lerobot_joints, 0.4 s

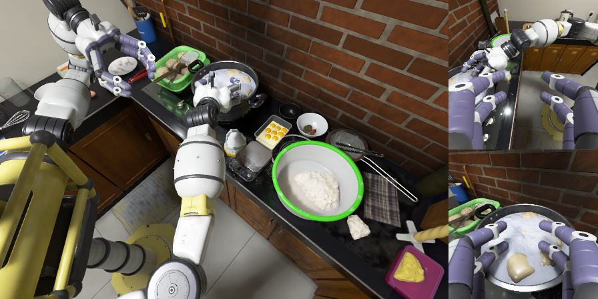R joints 91 -15 -85 68 -108 30 -71, 680 572 220, 25 88 -40, 96 -28 0, 79, tips 29 -52 235, 29 52 235, -29 53 235, -29 -53 235. L joints -29 74 89 134 -52 85 -89, 379 470 397, 58 -58 -57, -71 -71 0, 90, tips 30 58 234, 29 -57 234, -29 -58 234, -29 58 234. Torso joints 575. Camera 647 -190 892, 1 53 -85, 99 -12 -7
{"right_j1.pos": 91.4, "right_j2.pos": -15.3, "right_j3.pos": -85.3, "right_j4.pos": 67.8, "right_j5.pos": -107.8, "right_j6.pos": 29.7, "right_j7.pos": -71.1, "right_grip.pos": 39, "right_thumb_x.pos": 29.5, "right_thumb_y.pos": -52.4, "right_thumb_z.pos": 234.6, "right_index_x.pos": 29.5, "right_index_y.pos": 52.1, "right_index_z.pos": 234.6, "right_middle_x.pos": -29.5, "right_middle_y.pos": 52.7, "right_middle_z.pos": 234.6, "right_ring_x.pos": -29.5, "right_ring_y.pos": -52.6, "right_ring_z.pos": 234.8, "left_j1.pos": -28.7, "left_j2.pos": 74.0, "left_j3.pos": 89.0, "left_j4.pos": 134.2, "left_j5.pos": -52.5, "left_j6.pos": 84.8, "left_j7.pos": -88.6, "left_grip.pos": 45, "left_thumb_x.pos": 29.9, "left_thumb_y.pos": 58.0, "left_thumb_z.pos": 234.3, "left_index_x.pos": 29.5, "left_index_y.pos": -57.4, "left_index_z.pos": 234.3, "left_middle_x.pos": -29.5, "left_middle_y.pos": -58.1, "left_middle_z.pos": 234.3, "left_ring_x.pos": -29.5, "left_ring_y.pos": 58.3, "left_ring_z.pos": 234.2, "t1.pos": 575.3}

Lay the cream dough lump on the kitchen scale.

{"right_j1.pos": 94.0, "right_j2.pos": -12.1, "right_j3.pos": -83.7, "right_j4.pos": 72.1, "right_j5.pos": -107.6, "right_j6.pos": 32.1, "right_j7.pos": -68.8, "right_grip.pos": 47, "right_thumb_x.pos": 29.5, "right_thumb_y.pos": -60.4, "right_thumb_z.pos": 234.6, "right_index_x.pos": 29.5, "right_index_y.pos": 60.1, "right_index_z.pos": 234.6, "right_middle_x.pos": -29.5, "right_middle_y.pos": 59.7, "right_middle_z.pos": 234.6, "right_ring_x.pos": -29.5, "right_ring_y.pos": -60.6, "right_ring_z.pos": 234.8, "left_j1.pos": -28.8, "left_j2.pos": 74.0, "left_j3.pos": 88.9, "left_j4.pos": 134.2, "left_j5.pos": -52.5, "left_j6.pos": 84.8, "left_j7.pos": -88.6, "left_grip.pos": 45, "left_thumb_x.pos": 29.9, "left_thumb_y.pos": 58.4, "left_thumb_z.pos": 234.5, "left_index_x.pos": 29.5, "left_index_y.pos": -58.2, "left_index_z.pos": 234.3, "left_middle_x.pos": -29.5, "left_middle_y.pos": -58.3, "left_middle_z.pos": 234.4, "left_ring_x.pos": -29.5, "left_ring_y.pos": 57.8, "left_ring_z.pos": 233.9, "t1.pos": 575.4}
